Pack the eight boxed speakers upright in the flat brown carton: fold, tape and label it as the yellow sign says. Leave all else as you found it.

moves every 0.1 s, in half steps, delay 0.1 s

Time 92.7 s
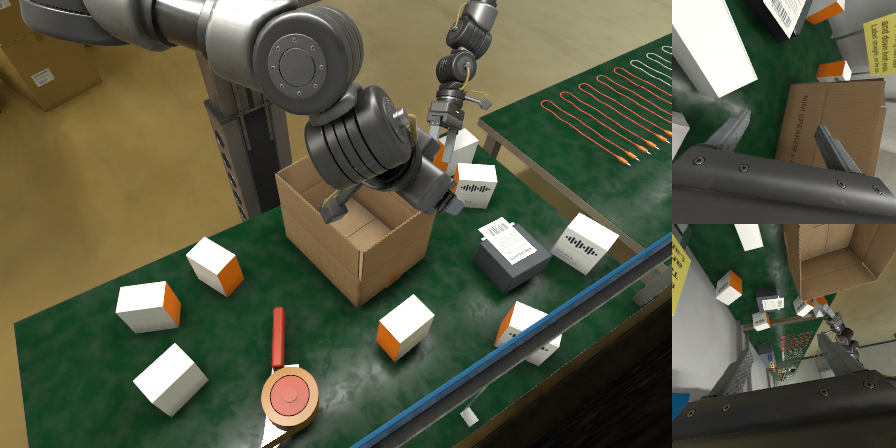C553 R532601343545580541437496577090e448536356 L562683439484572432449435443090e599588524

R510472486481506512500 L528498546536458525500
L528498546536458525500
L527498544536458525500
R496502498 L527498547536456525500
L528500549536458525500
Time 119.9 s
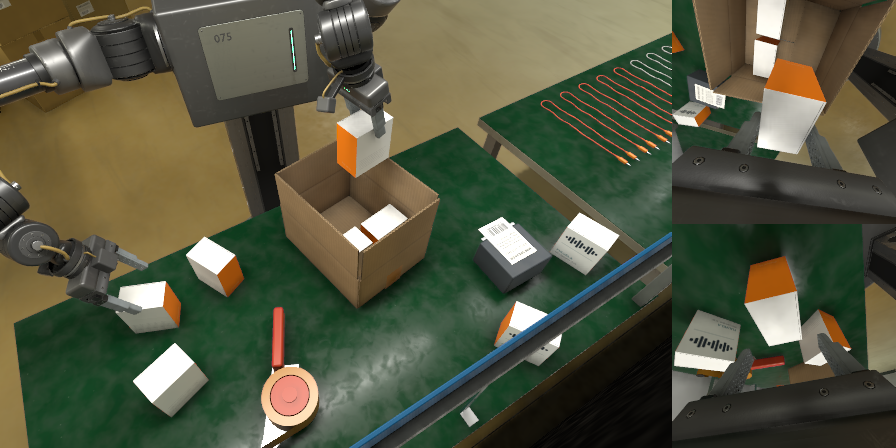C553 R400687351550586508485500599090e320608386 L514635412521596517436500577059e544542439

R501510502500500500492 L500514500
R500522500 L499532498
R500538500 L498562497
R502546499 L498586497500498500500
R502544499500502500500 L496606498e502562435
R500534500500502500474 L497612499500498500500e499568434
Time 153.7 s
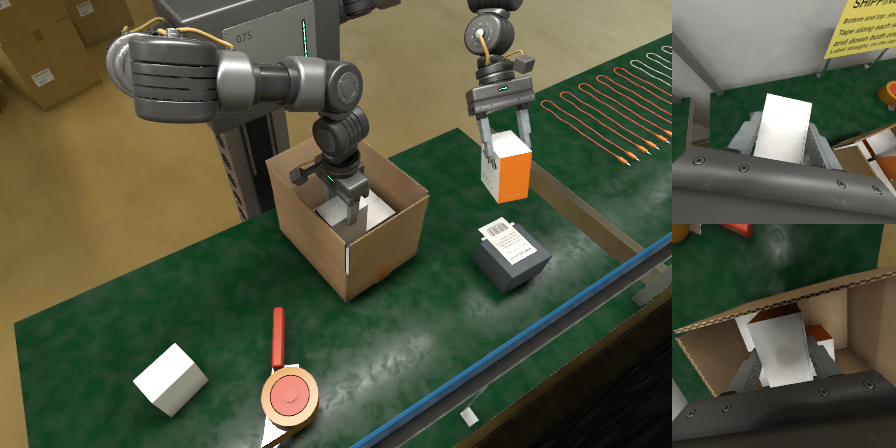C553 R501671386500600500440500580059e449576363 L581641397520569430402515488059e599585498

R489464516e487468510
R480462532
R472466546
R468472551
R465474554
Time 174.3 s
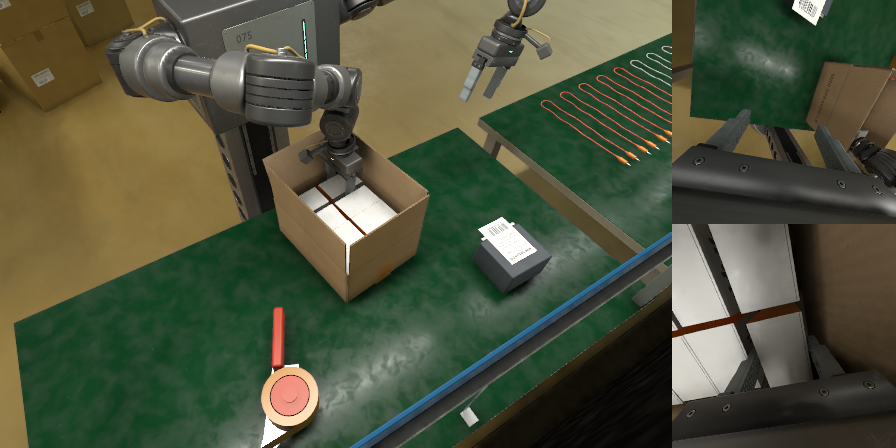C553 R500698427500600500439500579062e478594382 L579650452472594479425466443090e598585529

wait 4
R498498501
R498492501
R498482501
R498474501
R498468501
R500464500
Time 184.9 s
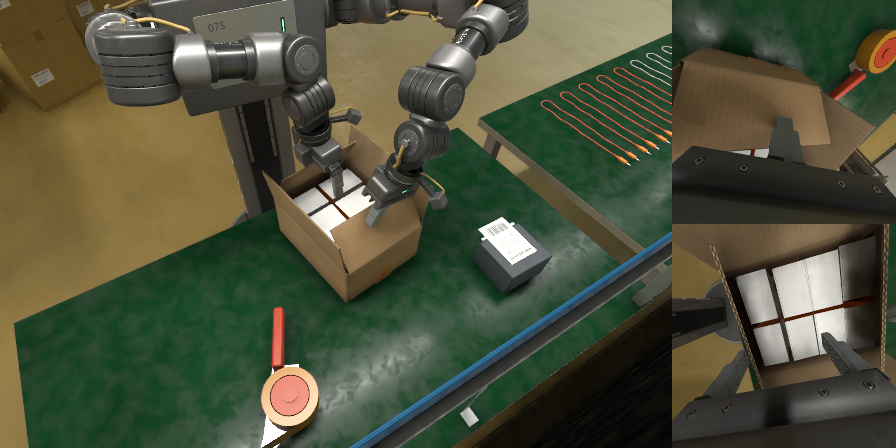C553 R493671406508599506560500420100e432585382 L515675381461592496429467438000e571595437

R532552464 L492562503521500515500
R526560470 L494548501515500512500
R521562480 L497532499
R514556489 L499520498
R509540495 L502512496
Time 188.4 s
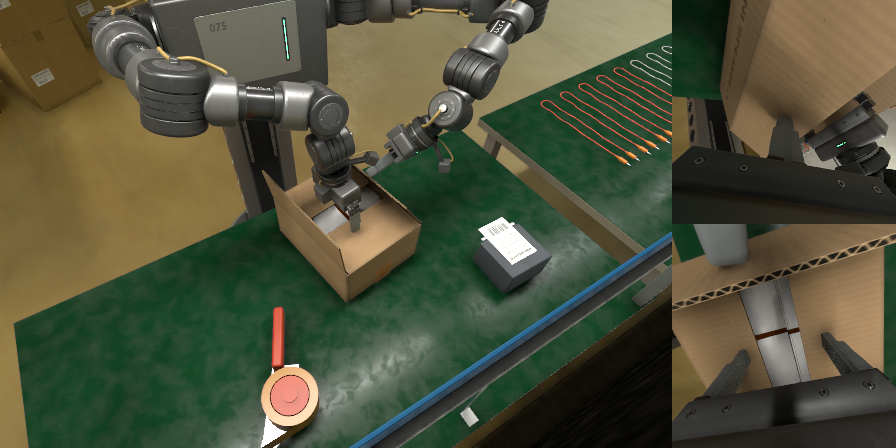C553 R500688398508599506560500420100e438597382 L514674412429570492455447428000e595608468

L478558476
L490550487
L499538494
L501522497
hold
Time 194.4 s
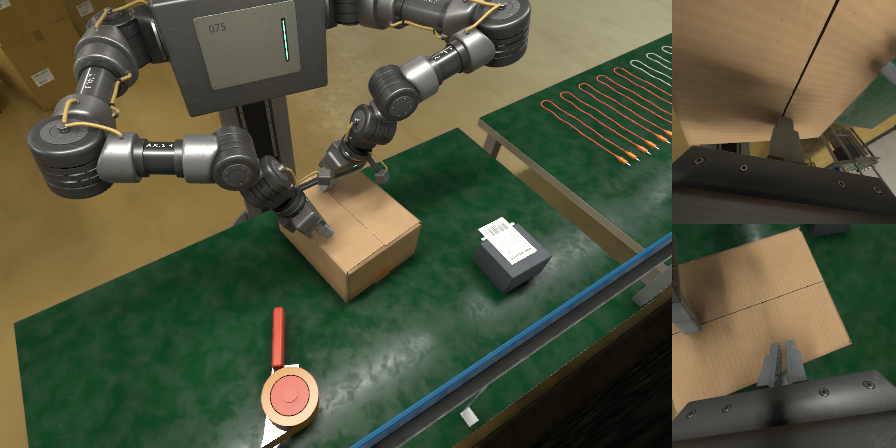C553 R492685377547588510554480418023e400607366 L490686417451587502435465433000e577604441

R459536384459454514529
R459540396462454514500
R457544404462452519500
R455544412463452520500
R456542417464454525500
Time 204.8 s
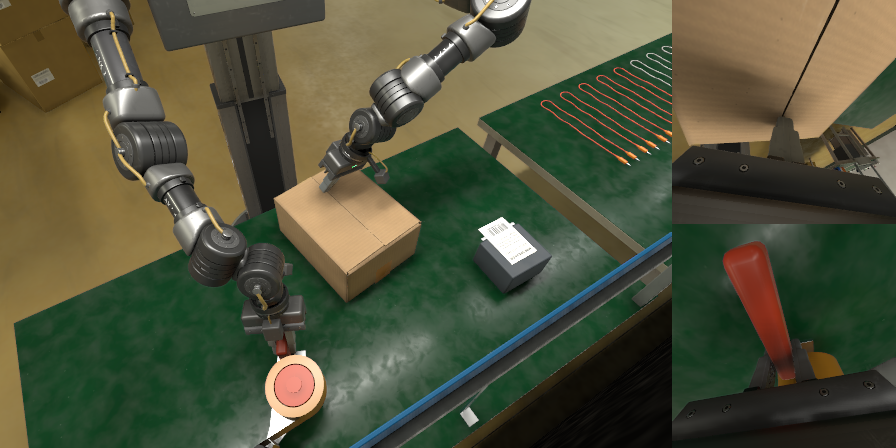C553 R475703328515597481599485502022e419624386 L490686417451587502435465433000e572592438

R588434551541510463500
R587434557541514463500
R583430562540516466500e525466494
R577428563540516466500e514488500
R569424566541516468500e507498503
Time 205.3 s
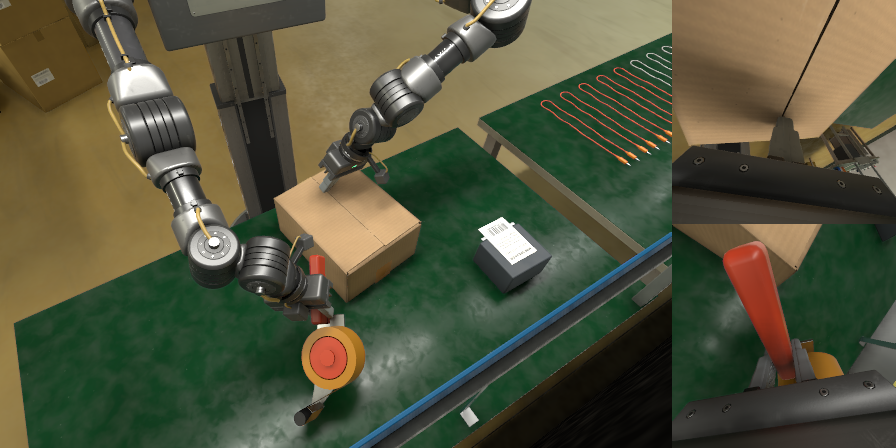C553 R495687342543590512590460482022e427612383 L490686417451587502435465433000e572592438

R563422567544518468500e506498501
R561418568544518473500e509496504
R561418568545518474500
R566416569548518475500
R573418568549516477500e523494511
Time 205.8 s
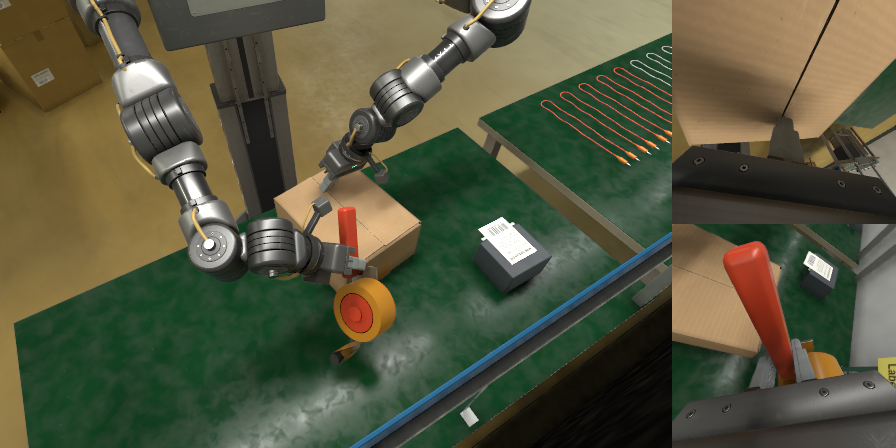C553 R511668358566567534574453451022e430611384 L490686417451587502435465433000e572592438

R577420563549514481500e528494515
R578426558551512483500e530500519
R571440546547512485500e525504517
R557454535539508487500e520508518
R536478520523504491500e515512517
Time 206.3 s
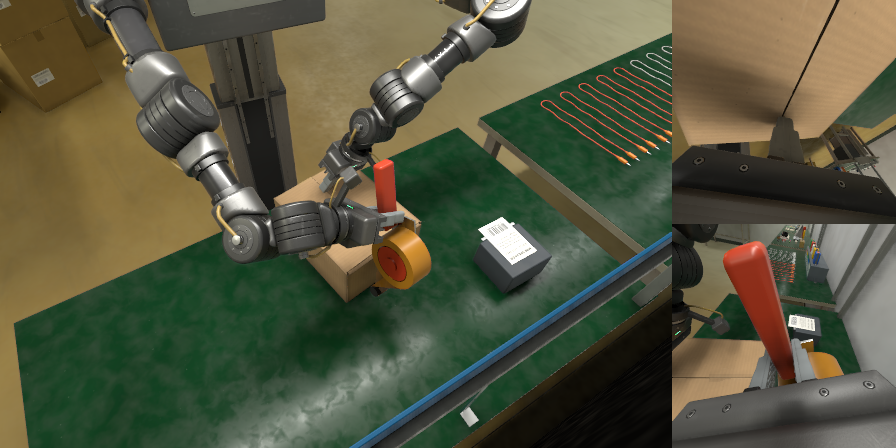C553 R529651372578539549561470426022e436611388 L490686417451587502435465433000e572592438

R515498509509502495500e511516517
R504506502
hold
R500498500
hold
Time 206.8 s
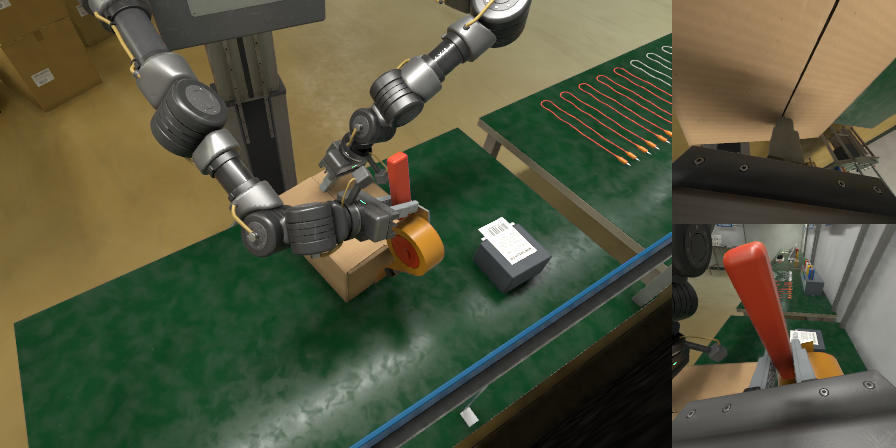C553 R532650374580533551559474424022e437613390 L490686417451587502435465433000e572592438

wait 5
R496496498498500497500
R496496493495504496500e504512510
R491496485494508494500e502522515
R487494480494512490500e502528518
R482490471492516486500
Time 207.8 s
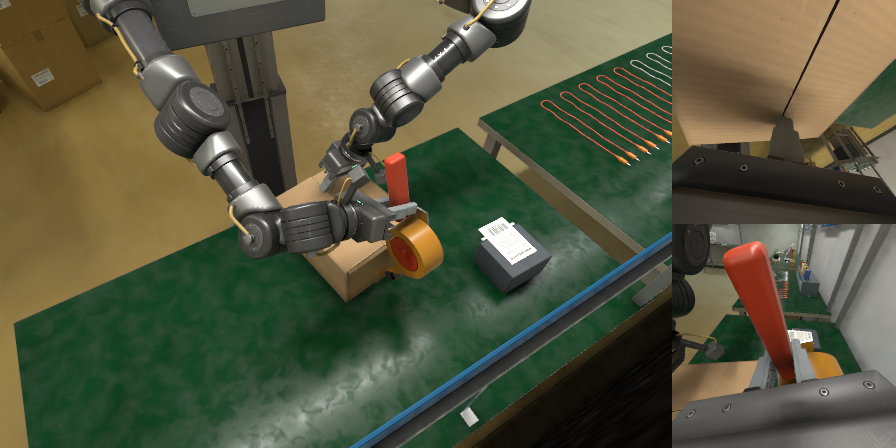C553 R531649371583532546554469422022e438616393 L490686417451587502435465433000e572592438

R478488464489518483500
R472484454488522481500
R464480445486526478500e487542520
R457474437486528478500e477542516
R451470432488528477500e468538506
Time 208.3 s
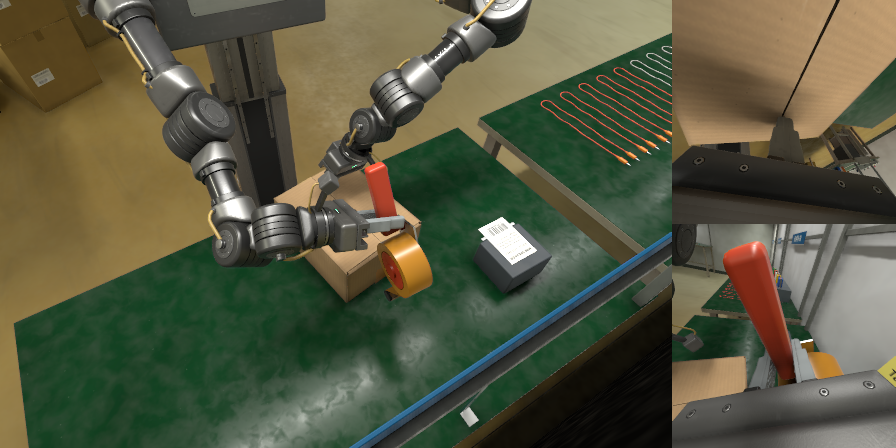C553 R523645359595521525532454417022e435626398 L490686417451587502435465433000e572592438

R443464423491526477500e461528494
R437458417494524478500e450518479
R434452416501518483500e440498457
R437448421510508489500e433472438
R450452442516494499500e433434419
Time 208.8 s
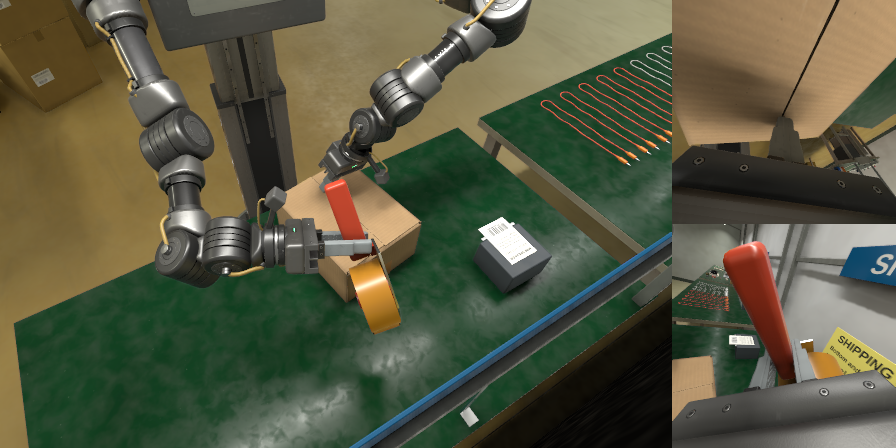C553 R508635340599507508511451414022e422628391 L490686417451587502435465433000e572592438

R467462469520484506500e444402413
R490474495516482507500e462394427
R504488510509486506500
R503500508504492507500e499424468
R500500496503498508500e502446480 L501504502
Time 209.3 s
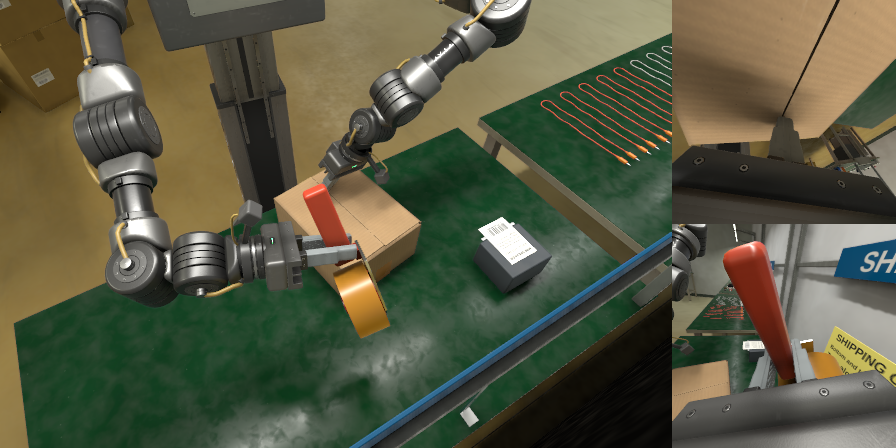C553 R505630337597511521523463410022e415605375 L490686417451587502435465433000e572592438

R499500494503498508500
R506498513505490504500
R518506536506482506500e517482501 Le501500497
R534518554507476512500
R546526575507470515500
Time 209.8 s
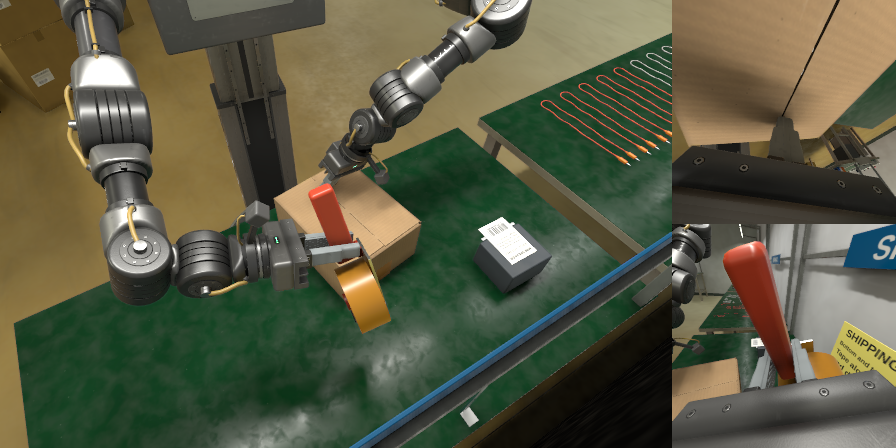C553 R507629339595516527531468410022e417598373 L490686417451587502435465433000e572592437

R558556601507466519500
R566552603502470518500
R566550591497478514500
R559544576494486509500
R554540572493488507500
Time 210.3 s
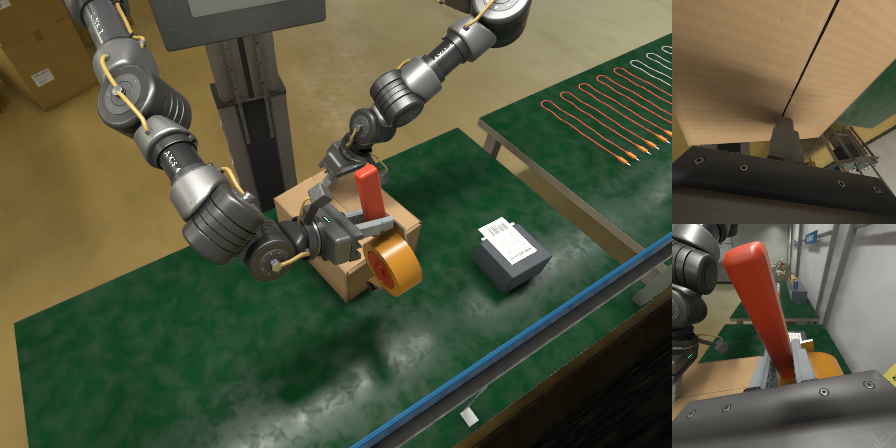C553 R522642362584527547553475419022e430599380 L490686417451587502435465433000e572592437

R547536560491490505500
R542530552493492504500
R531522539494494501500
R519514523496498500500
R509506511
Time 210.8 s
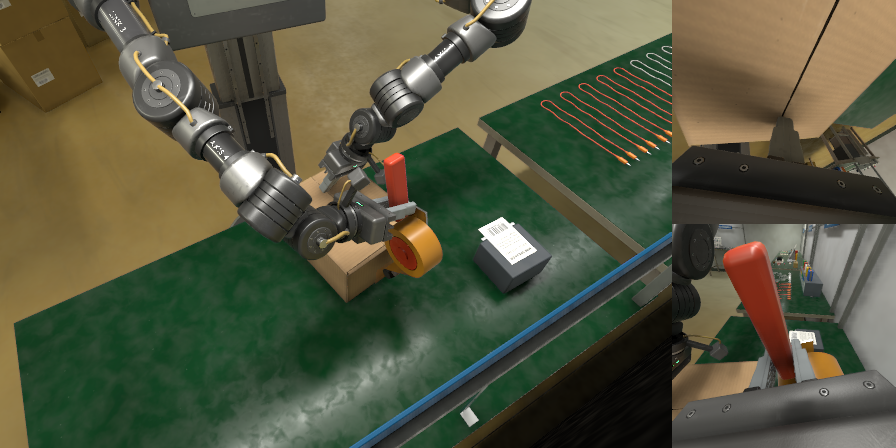C553 R532649374580532551559474424022e438601385 L490686417451587502435465433000e572592437

hold
hold
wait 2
Re492502495
Re482506490
Re481508488
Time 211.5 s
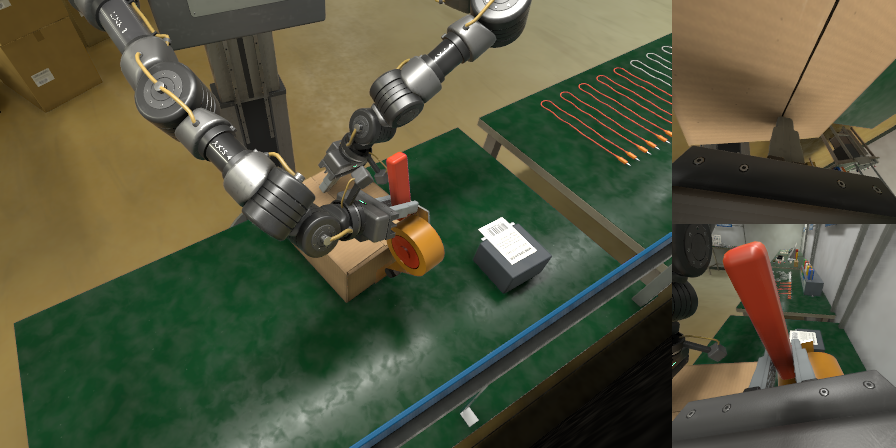C553 R532650374580533550559474424022e437602385 L490686417451587502435465433000e572592437

R498498501
hold
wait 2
L501502502
R500496500e495502496 Le503504501
Re490510492 Le504508502
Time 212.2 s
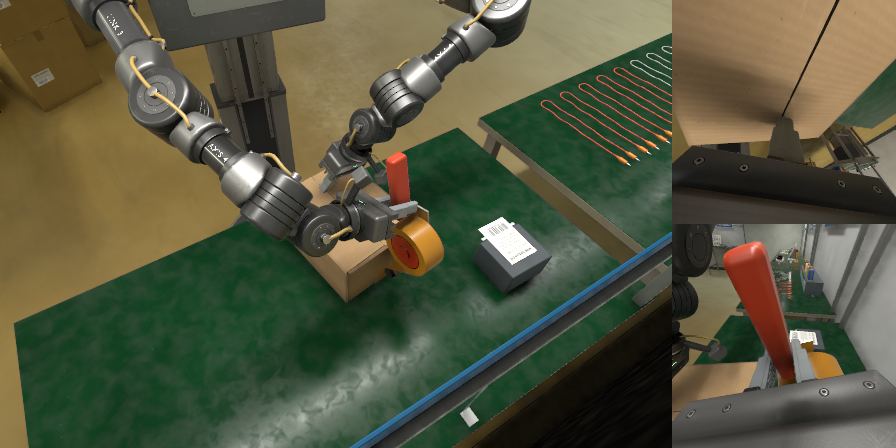C553 R532650374580533550559474424022e435603384 L490686417451587502435465433000e572592437

Re485520488 Le506510501
R500498500e486524490 Le504510500
R500500500e490520492 L501504502e504510500
Re497512495 Le504506500
hold
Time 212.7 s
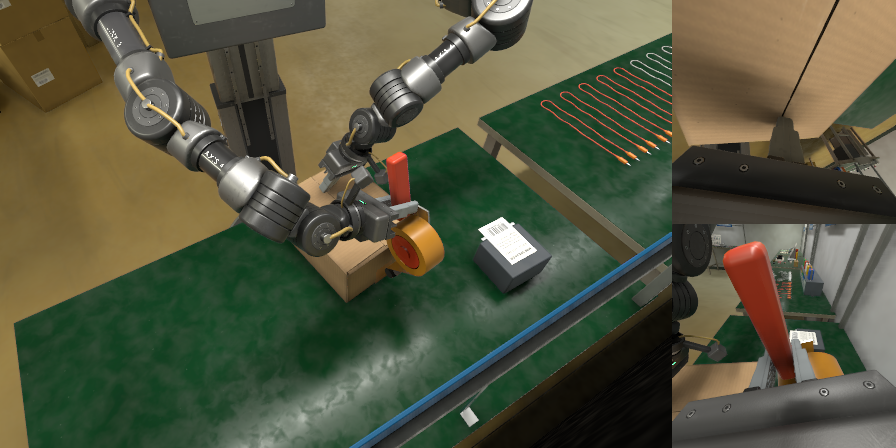C553 R532650374580533550559474424022e433607382 L490686417451587502435465433000e573594438

R498496501
hold
hold
R500498500
R501506502501498502500 L501506502
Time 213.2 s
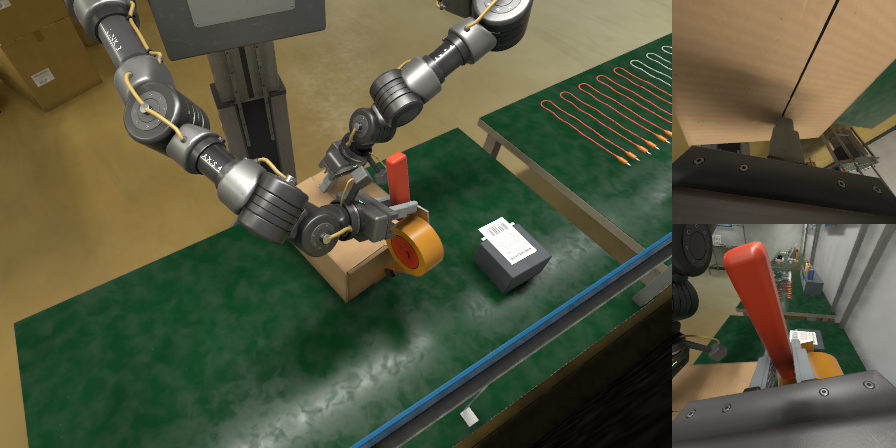C553 R532650374580533550559474424022e432608382 L490686417451587502435465433000e573594437

R501514502506498506500 L501508502
R499518503509498506500 L501510502
R495514508510500508500
R490510514507500507500
R486506516506500506500
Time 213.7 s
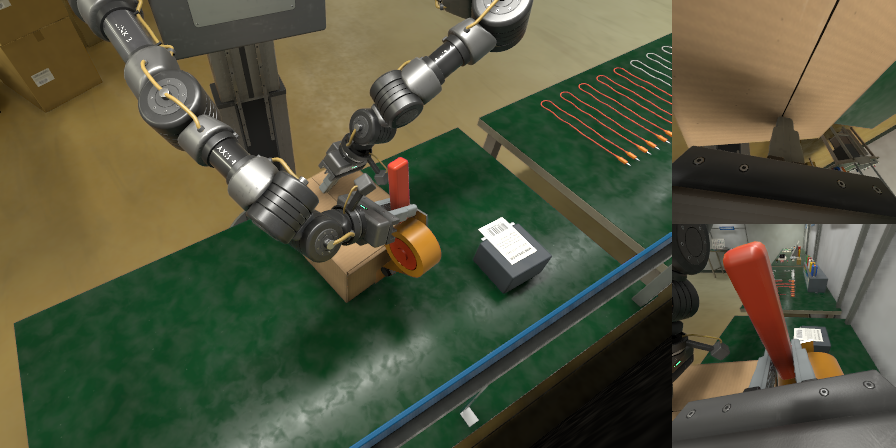C553 R532653375578534553561482423022e437606384 L490687417451587502435465433000e573594438

R487502510504500502500
hold
R491492512
R488478519500498500500
R481464526498498497500
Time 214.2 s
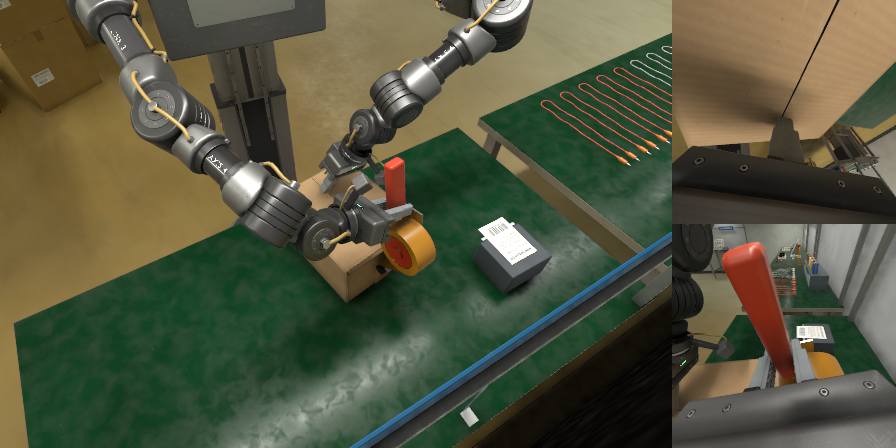C553 R530653377578534553561481423022e431610382 L490687417451587502435465433000e573594437

R475454527494498494500
R472452531493498493500
R472454534492498491500
R469464541492498491500
R464474548489498490500
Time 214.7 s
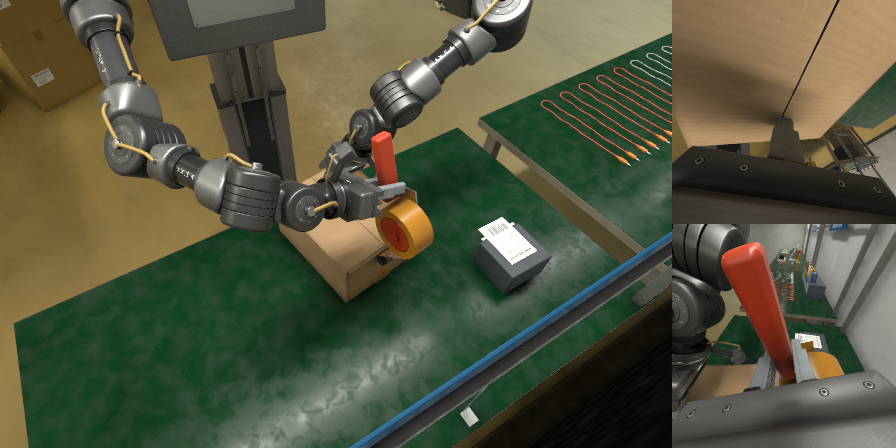C553 R525643382581533548558466426022e415623381 L490687417451587502435465433000e573594438

R457488555486498490500e447562521
R453500557485498488500e446566526
R463506546489498490500e458550524 L506496501500498504500
R483504525e477524512 L514476503498494515500
L542468507496490524500
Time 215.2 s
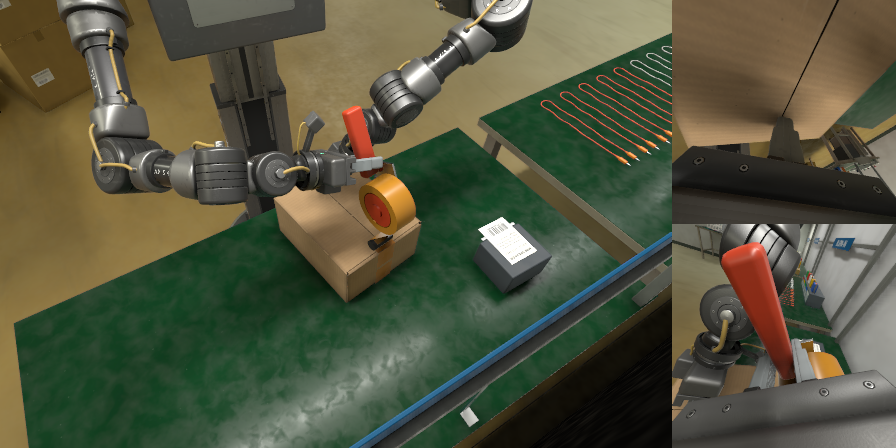C553 R516641394584530545554452431022e403636386 L490686417449586502436464432000e576594440

L578480513495486529500
L588504516496486531500
L568524514495488529500
R490502511498500497500 L536528508497492521500
R472506527494500494500
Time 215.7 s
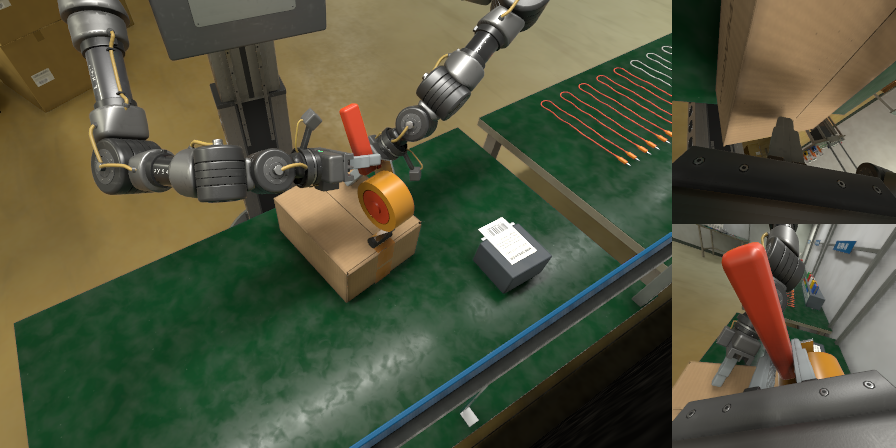C553 R516641395584531545555452431022e403637386 L506685420431571492454447428000e590600463

R454512552489500490500 L502506499
R439516573484500486500 L502504499499498498500
R433522586482500486500
R429524591482498486500
R431528590482498486500
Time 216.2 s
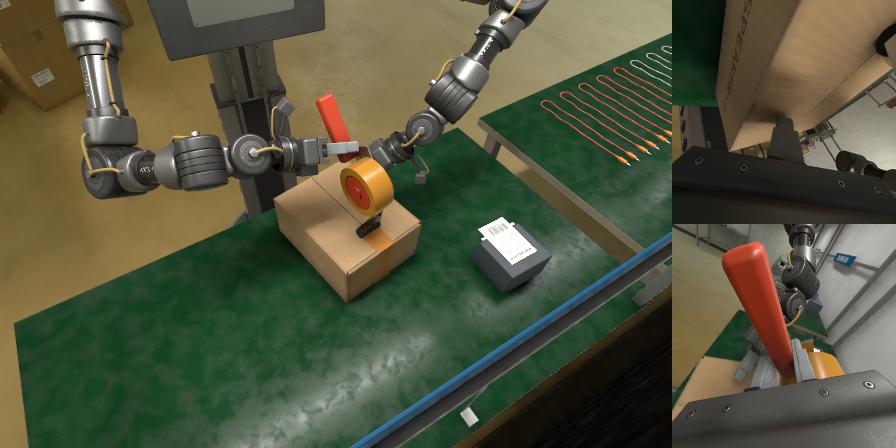C553 R503644410587527540548437439022e386651398 L507686420428569490457445428000e591600465

R430530588483498487500
R432530587483498487500
R433532586485498488500
R436532587485498488500
R438534583486498490500
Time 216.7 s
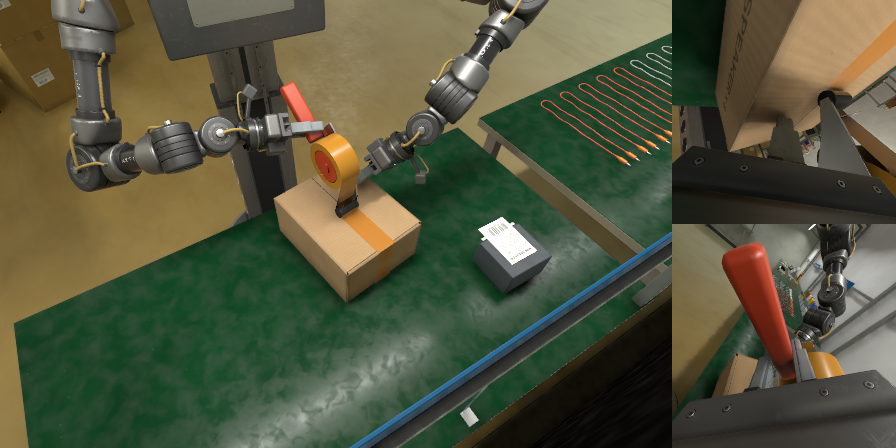C553 R486651432591520536537420452022e365661418 L507686420428569490457445428000e591600465

R437534581488498491500
R439536580488500491500
R439538580488500491500
R439538580488498491500
R442538574488498491500
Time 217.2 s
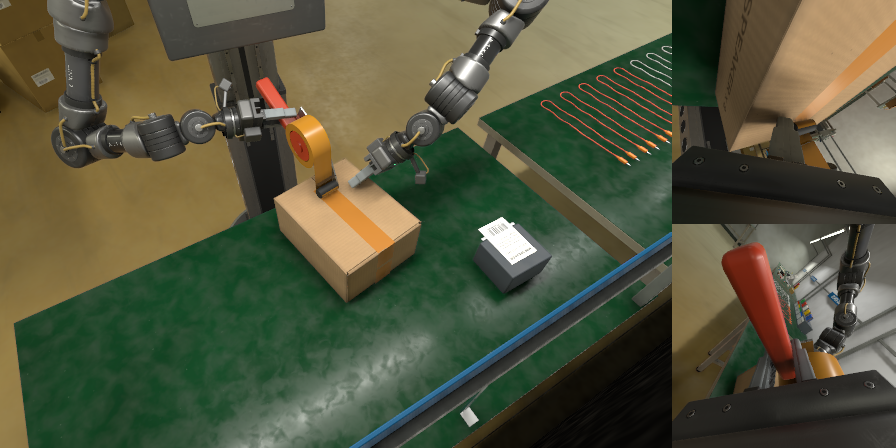C553 R471659452593514533526409467022e345663443 L507686420428569490457445428000e591600465

R448536568490498492500
R452534560491500494500
R458534554493500497500
R472534538493500497500
R491534512493500497500
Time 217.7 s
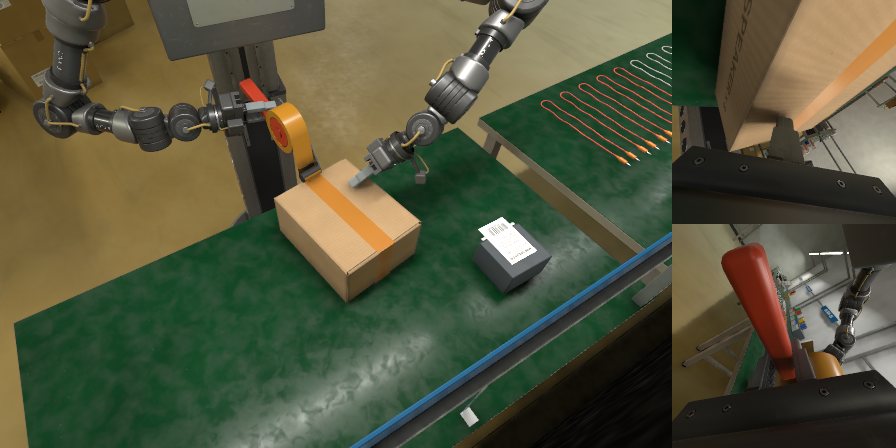C553 R458667467594510532518404477022e332657460 L507686420428569490457445428000e591600465

R506530494490500492500
R510532489493500493500
R507532489494500494500
R507532489
R511518484498500501500
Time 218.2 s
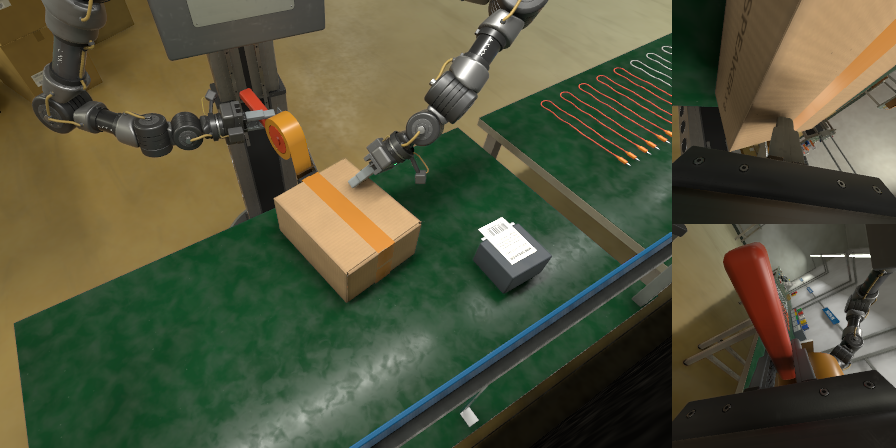C553 R458675468594508533516403480022e333658460 L507686420429569490457445428000e591600465

R517490478507500507500
R523466472515500512500
R525454468518502514500
R527454467520502513500
R527454464520502513500
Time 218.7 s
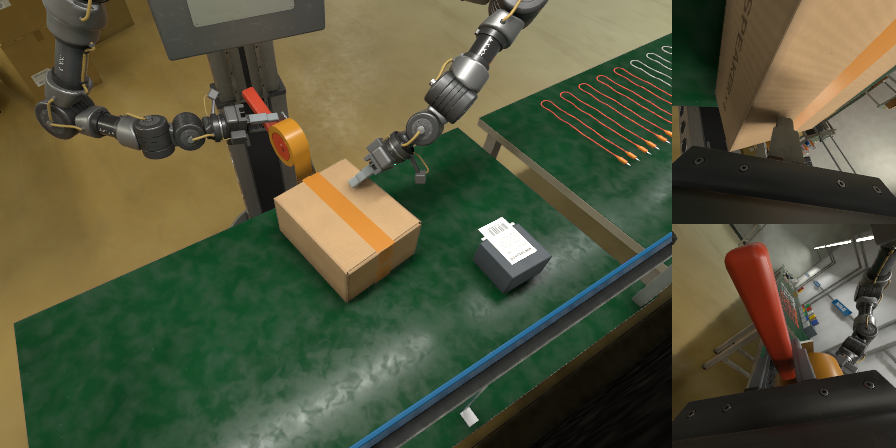C553 R461672464593516534528411465022e337660453 L507686420428569490457445428000e591600465

R529456463520502513500
R531456462518500514500
R532458461518500514500
R534460460520502513500
R534464460520502513500
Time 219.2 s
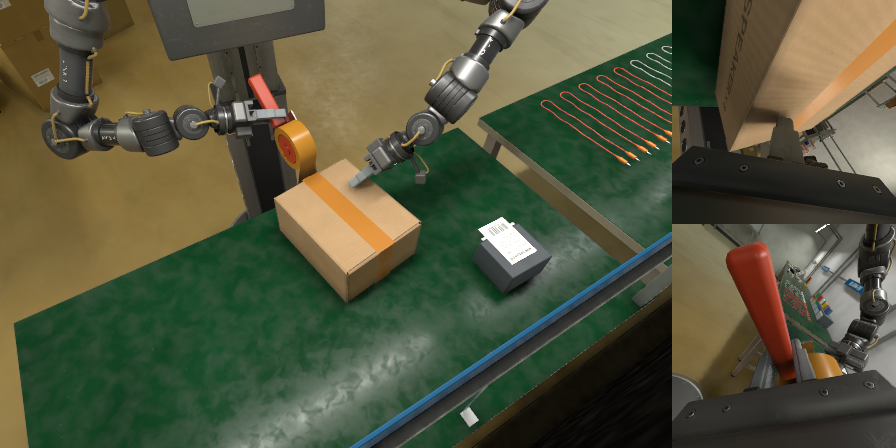C553 R467662456589524539543427447022e348662435 L507686420428569490457445428000e591600465

R531468462517500513500
R516478481511500507500
R495490508503502501500
R478500530e476506541
R471504537e471504544 L502504499501500497500
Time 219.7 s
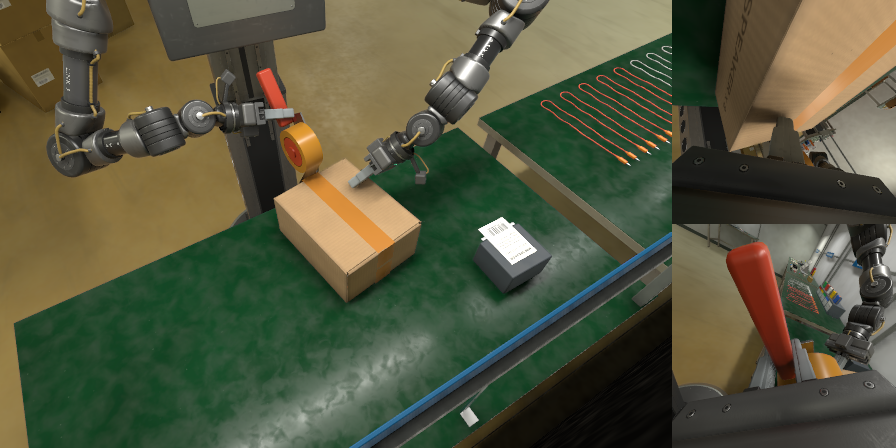C553 R470658453587528542549439438022e352662429 L507686420428569491457445428000e591600465

R478504525e478500530
R492500510e489498512
Re499498503
R502498499
hold
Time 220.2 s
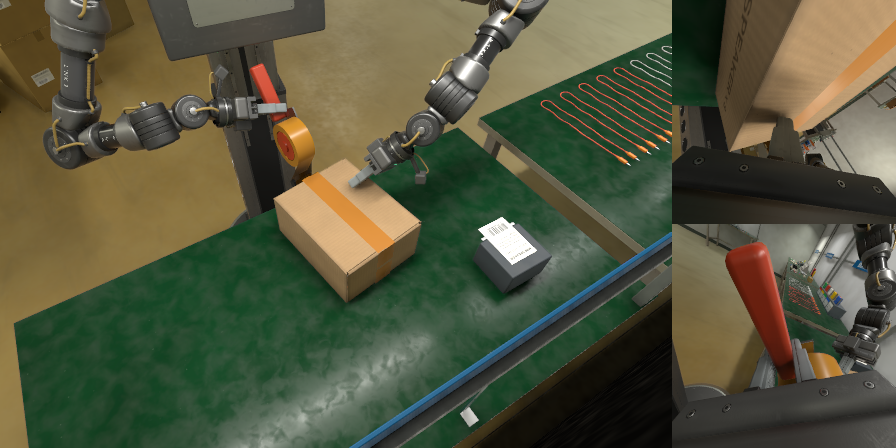C553 R467659457587527542549439438022e349662432 L507686420428569491457446428000e591600465

hold
R499492498 L502496499
R498488497500498500500 L502484499
R495490491502496511500 L502468499e505472497
R489496490505494523500 L499456498
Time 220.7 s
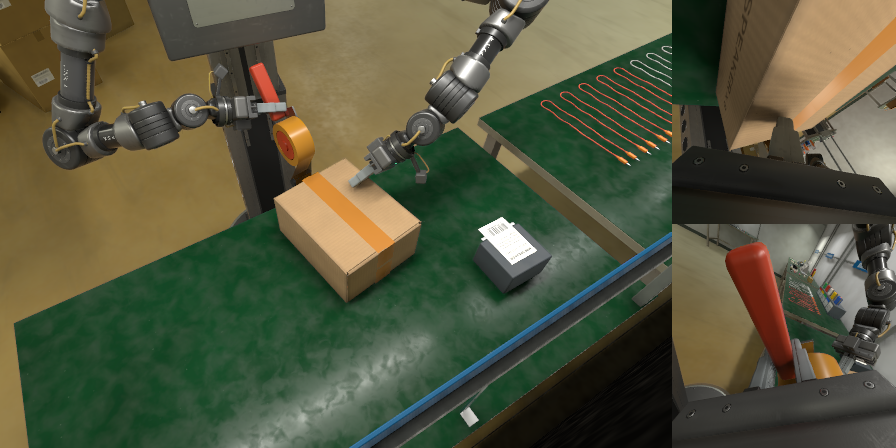C553 R466658457586528542550440438022e350661429 L507684420429570491457446428000e591598465

R484502486507492534500 L499462498
R482506483508492540500 L504476500498498501500
R480508479508494540500 L529488498491490501500
R479508478506496541500 L560494494482480504530
R477510474505496542500e553428396 L590502494474472507500
